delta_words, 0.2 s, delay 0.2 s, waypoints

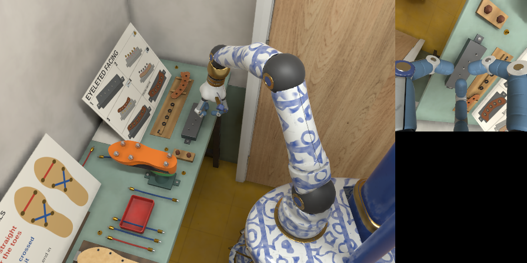R 6 1028 822, -18 98 -11, -94 -14 30, 23, tips 0 -20 133, 17 9 133, -17 9 133. Base. Camera 1178, -2 81 58, 100 3 0

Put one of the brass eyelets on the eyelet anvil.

R left 57 down 34 near 11 tipaway 4 ccw 16 tipright 4 open 1t500500499i500500500m500500500
